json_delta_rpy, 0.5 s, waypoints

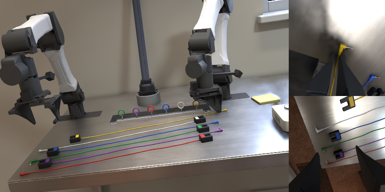R 401 -292 118, 1 4 -100, -3 100 4, 75. L 213 259 12, 1 -3 -100, 98 20 1, 12. Camera 1329 103 419, -96 -9 -28, -5 99 -15

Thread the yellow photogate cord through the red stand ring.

{"left": {"position": {"x": -1.7, "y": -0.4, "z": 0.0}, "rotation": {"roll": -0.2, "pitch": 0.5, "yaw": -0.1}, "grip": 0.00}}
